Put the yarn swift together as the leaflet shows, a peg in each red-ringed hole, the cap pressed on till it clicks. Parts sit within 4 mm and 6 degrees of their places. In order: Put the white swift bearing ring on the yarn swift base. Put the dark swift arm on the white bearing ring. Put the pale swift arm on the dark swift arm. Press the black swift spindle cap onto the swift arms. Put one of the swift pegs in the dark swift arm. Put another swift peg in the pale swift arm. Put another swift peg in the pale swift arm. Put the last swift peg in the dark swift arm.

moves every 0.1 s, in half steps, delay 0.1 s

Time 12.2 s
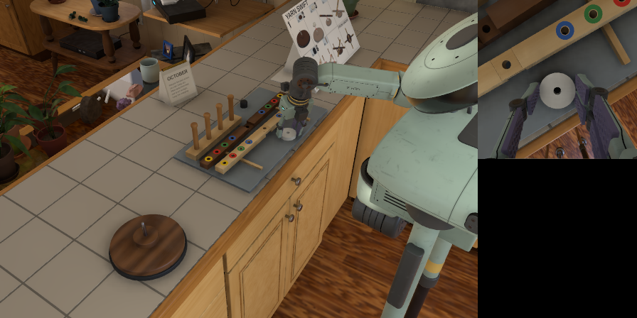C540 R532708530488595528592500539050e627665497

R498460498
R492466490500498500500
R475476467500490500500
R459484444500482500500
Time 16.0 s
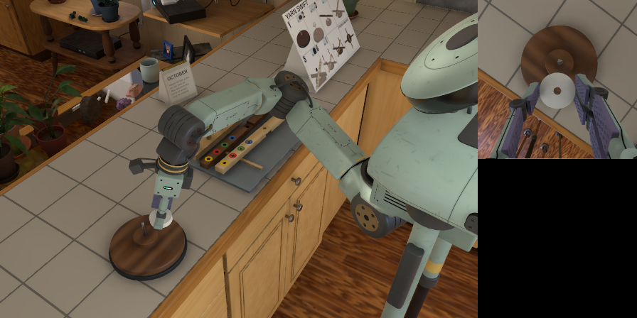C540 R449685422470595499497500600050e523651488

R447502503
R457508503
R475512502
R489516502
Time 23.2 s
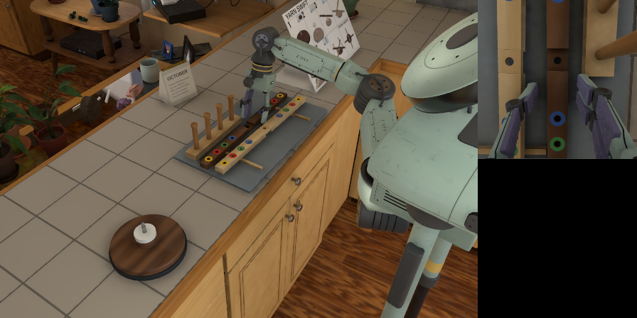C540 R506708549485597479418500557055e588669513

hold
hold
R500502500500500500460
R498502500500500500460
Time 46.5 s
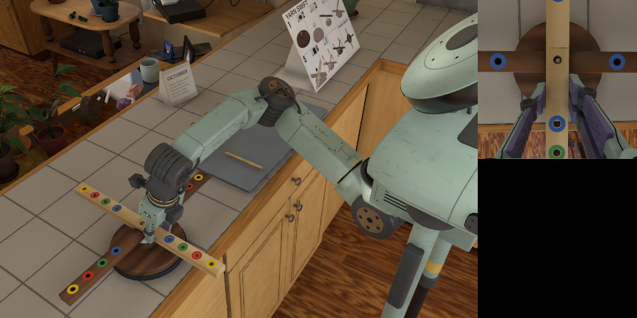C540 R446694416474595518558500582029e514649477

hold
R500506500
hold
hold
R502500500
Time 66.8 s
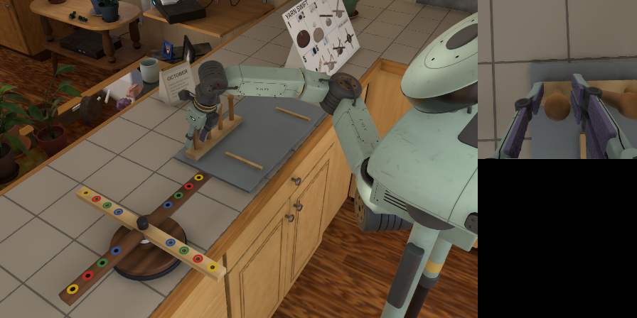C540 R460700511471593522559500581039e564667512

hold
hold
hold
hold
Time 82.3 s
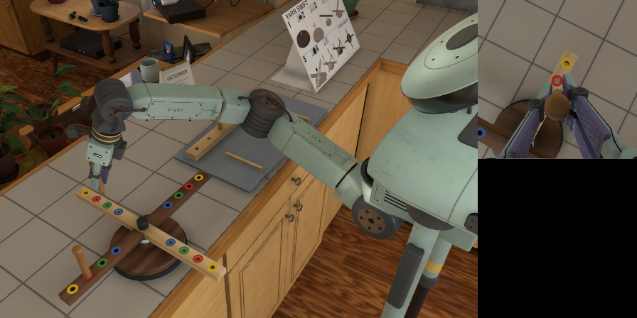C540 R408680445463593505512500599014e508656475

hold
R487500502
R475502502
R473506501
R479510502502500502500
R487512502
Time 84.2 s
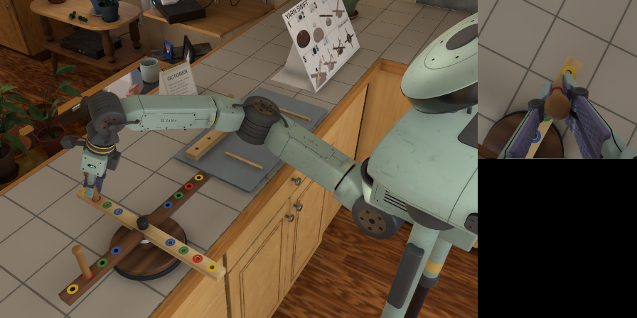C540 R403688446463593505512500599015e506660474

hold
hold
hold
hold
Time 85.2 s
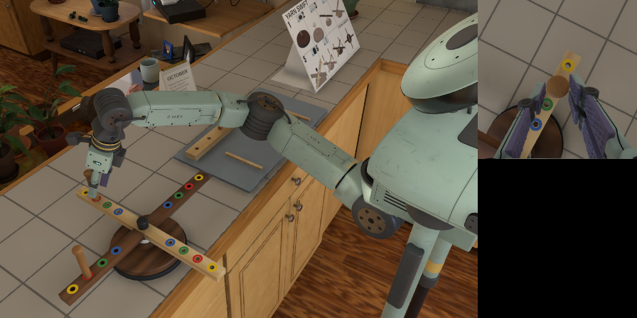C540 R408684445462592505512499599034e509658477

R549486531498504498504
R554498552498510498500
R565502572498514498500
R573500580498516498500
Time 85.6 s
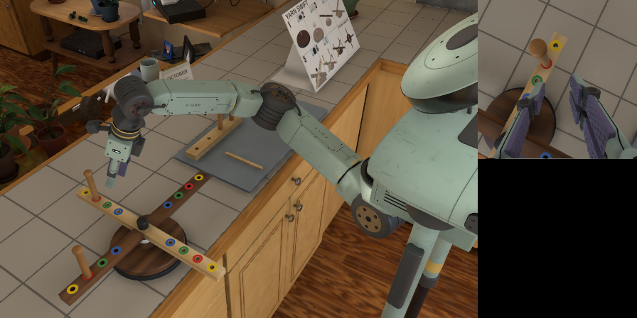C540 R419680451463593506516500599038e517656486

R577502582499518496500
R575502582501518496500
R573502582501518496500
R575502582499520496500e572508541
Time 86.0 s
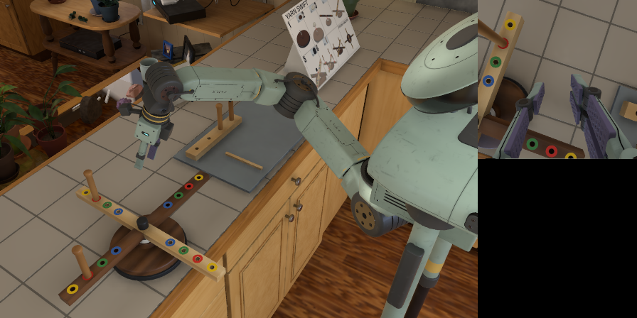C540 R435681468465593510528500596038e533657498

R575502580498520498500e570516539
R575504582498520498500e571510533
R575502582499522496500e574506527
R573502580499522496500
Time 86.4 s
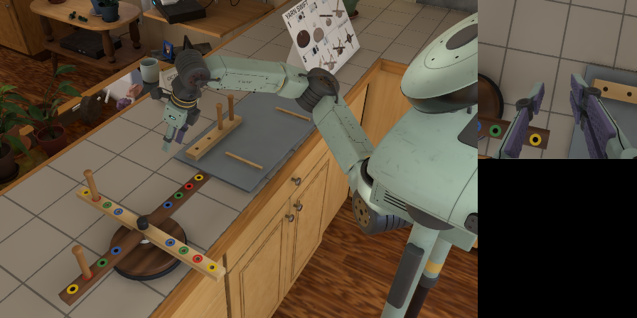C540 R451681485468593514541500591038e549659506

R575502582499522496500
R575502582498522498500
R575502582498524498500
R575502580498526498500
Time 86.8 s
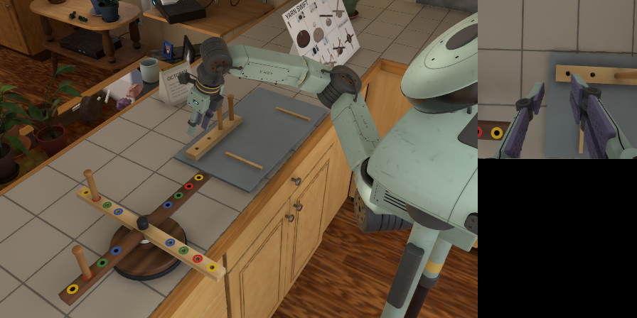C540 R466681502472594518555500583038e564660510

R572502578499526496500
R565502572499524496500e550506503
R554502562498520498500e547496498
R533508546500514498500e536480492
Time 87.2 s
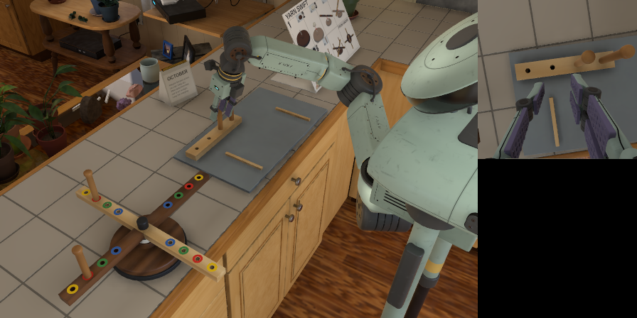C540 R482682519477595522570500572038e577661512

R513516531500508498500e519488495
R499516516e504498499
R494510509e502502500
R497504504e500500500
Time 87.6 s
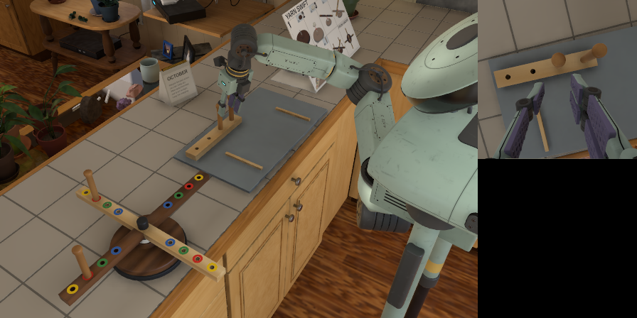C540 R486684526479595522574500567038e582659511

Re500502500
hold
hold
R495504505
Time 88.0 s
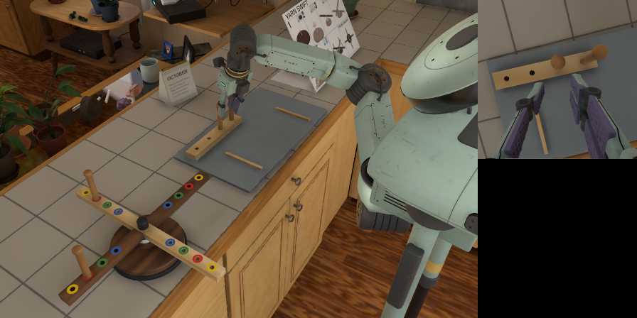C540 R485685527480595523574500567038e582660511

R490514512
R480532523
R472544532
R472554534
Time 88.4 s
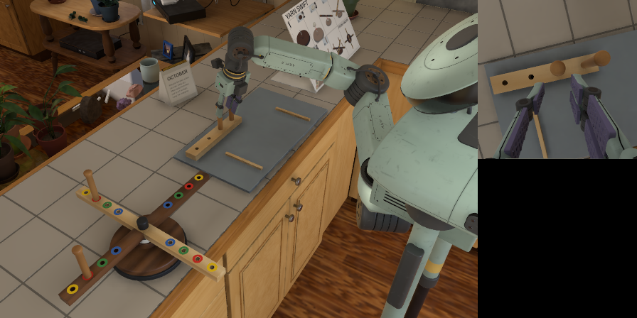C540 R483688529480595523574500567038e580661511

R477552526
R485542516
R492528509
R497514504
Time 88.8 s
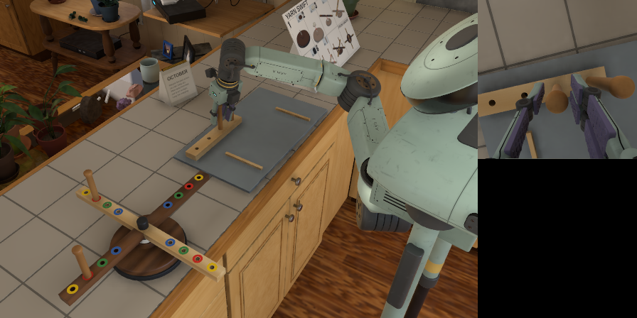C540 R478698535480595522574500567038e577666513

R500504500
hold
R500500500500500500462
hold
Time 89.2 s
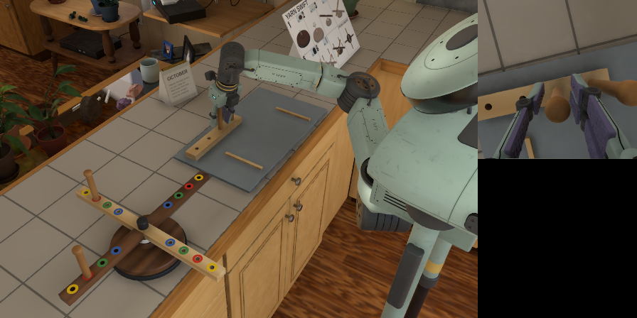C540 R478700535480595523574500567038e577667513

hold
hold
hold
hold
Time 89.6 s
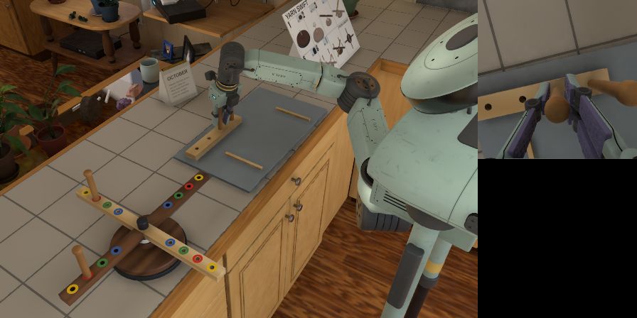C540 R478700535480595523574500567017e577667513

hold
hold
hold
hold
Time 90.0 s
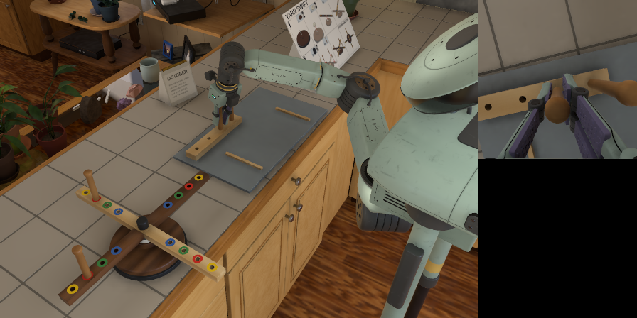C540 R478700535480595523574500567015e577667513

hold
hold
R500484500
R500466500
R499452496
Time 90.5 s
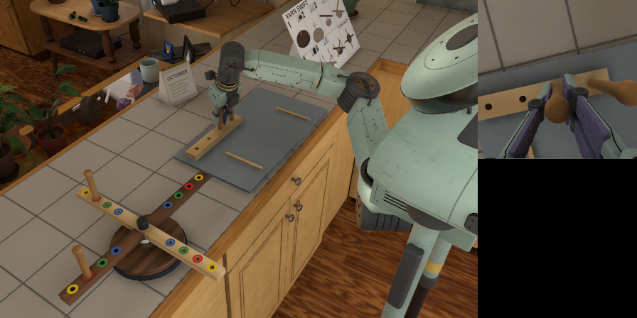C540 R478699535480595523574500567015e577666513

R499448492500498500500
R501460474500494500500
R500480451502488500500
R499490423502482500500
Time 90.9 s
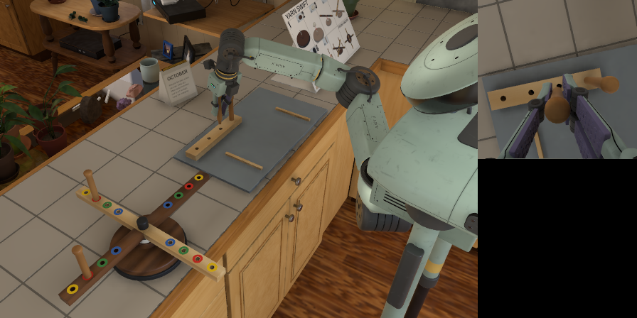C540 R478690533479595522573500568015e575662512

R499492400500478500500
R500492394498476500500e500504502
R501492391498474500500
R499492390498474500500
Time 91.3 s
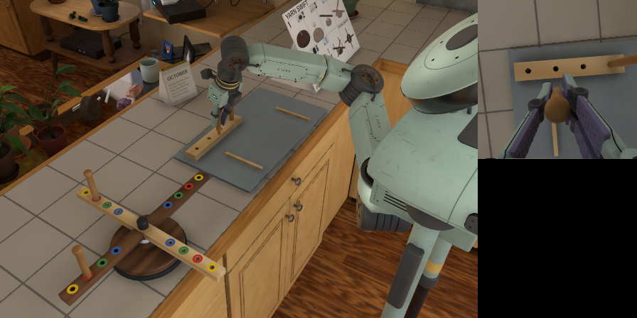C540 R478688514475595520562499578015e577661511

R499492388498474498500
R500492386498474498500
R499490388498474500500
R499490388498472500500
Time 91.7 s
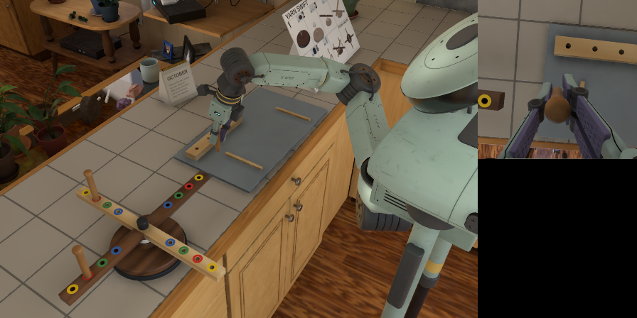C540 R478686491473595515547499588015e574659511

R499490388498472500500
R499490390498474500500
R499488390498476500500
R499488388498474500500
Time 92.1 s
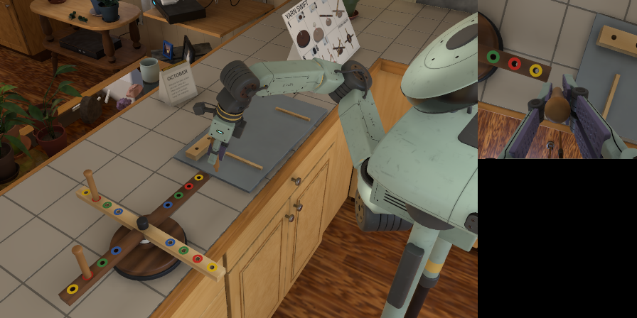C540 R478684468470595510529499596015e567656509

R499488390500474500500e442484482
R499490390500474500500
R501490392498474500500
R501488391498474500500
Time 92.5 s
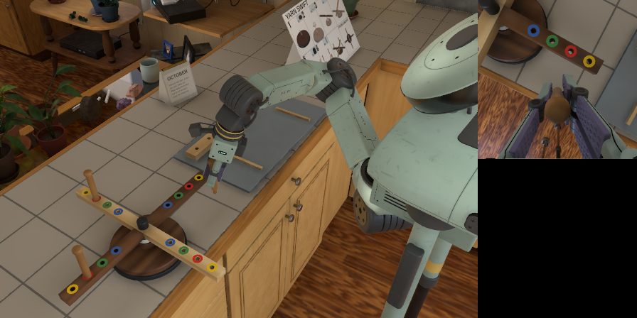C540 R478681444469595504510499599015e555651505

R501488391498474500500e421492466
R499488388500474500500e407504461
R499490392500476500500e415498455
R500490396500476500500e427490451
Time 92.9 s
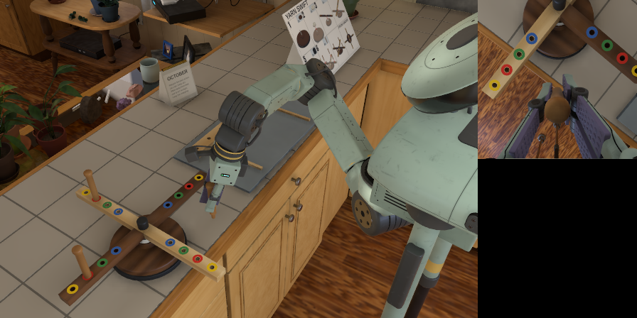C540 R478679421469595498492499600015e539648497

R498492406498478502500e425506450
R492502432498484502500e436518462
R487512459498490500500
R489514482
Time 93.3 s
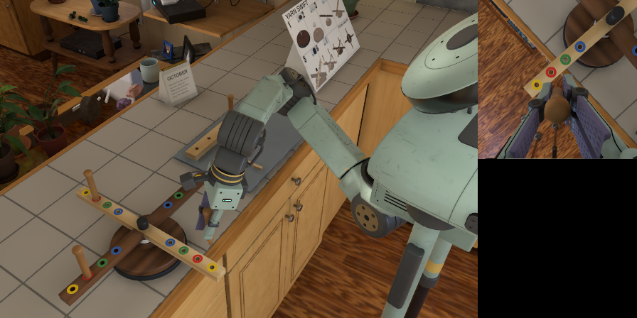C540 R477678402470595493477499597015e523648487

R493508493
R496504497
R498502500
hold
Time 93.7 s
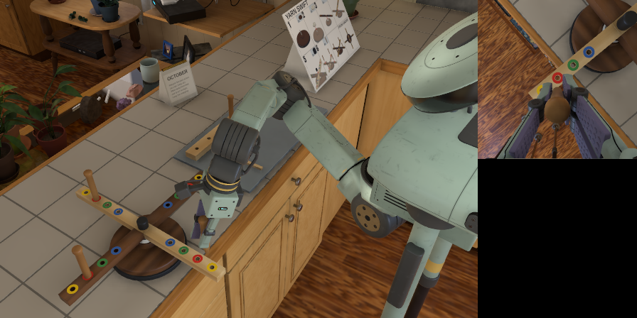C540 R475680399470595492475500597015e521649485

hold
hold
R488500498
R475500494
R473504493
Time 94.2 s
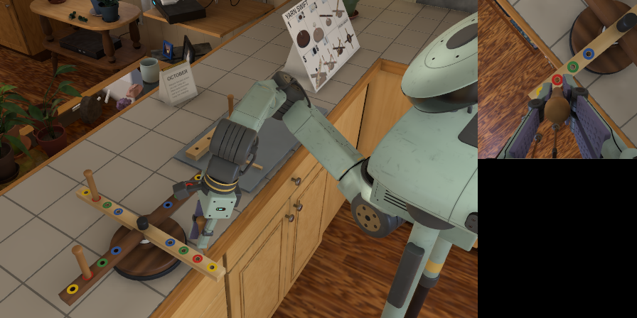C540 R474680399470595492475500597015e521649485

R480510497
R490514498
R496514499
R500514500
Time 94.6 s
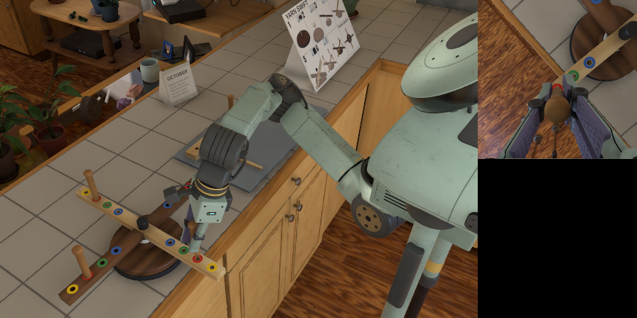C540 R470682398470595492475500597015e519650484

R500516500
R500520500
R500522500
R500516500
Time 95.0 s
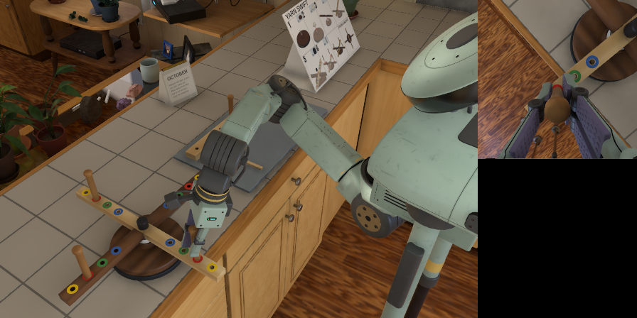C540 R470686398470595492475500597015e519651484

R500510500
hold
hold
hold
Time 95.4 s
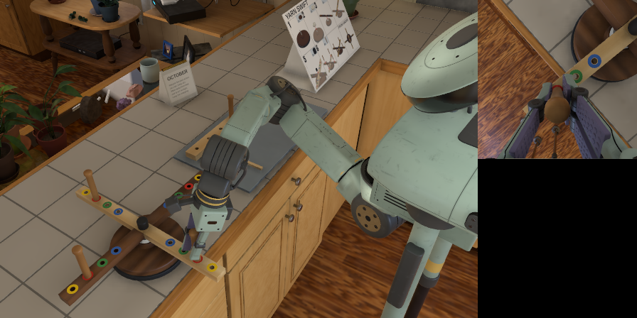C540 R470688398470595492475500597015e518652485

R500500500500500500519
hold
hold
hold
hold
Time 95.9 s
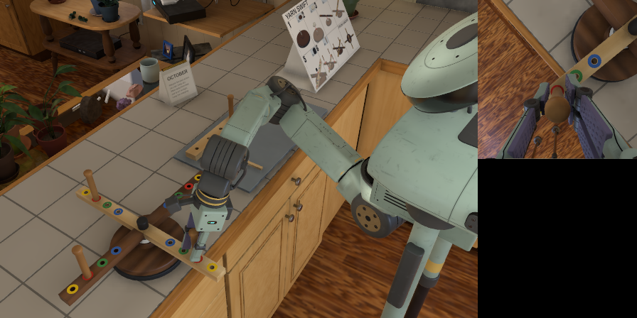C540 R470688398470595492475500597027e518652485

hold
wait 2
R513490504
R529480509
R545468522500502500500
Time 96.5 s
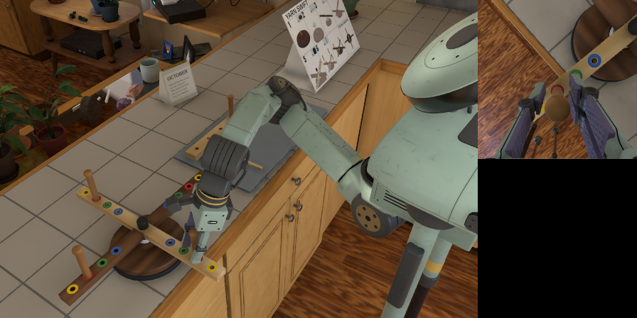C540 R471687398470595492475500597034e519652485

R550466537500506500500e536494527
R540474560500514500500e546504539
R526488582500520500500e557514548
R515498602500524500500e568522554
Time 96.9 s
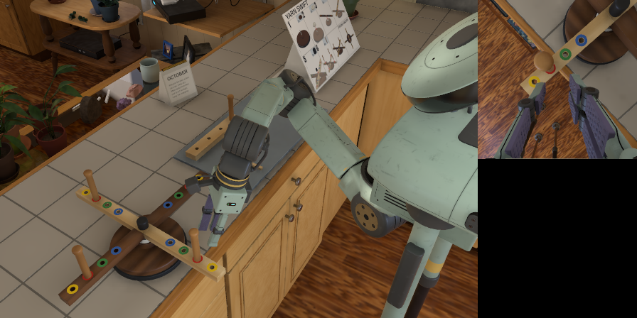C540 R480681406469595494479500598034e527651491

R513502614500528498500e576526556
R512502618500530498500e579526550
R512502618502530498504e583520545
R512500618502530500500e601500536
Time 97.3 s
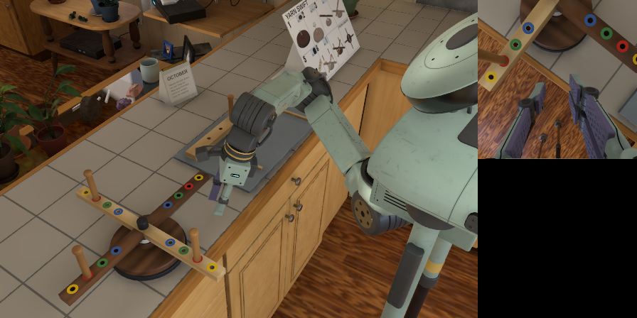C540 R483681428469595499498501600034e542656503

R512500616500530500500e601498528
R512500616500530500500
R511502614502528500500e585504515
R512502616502530500500e590490506
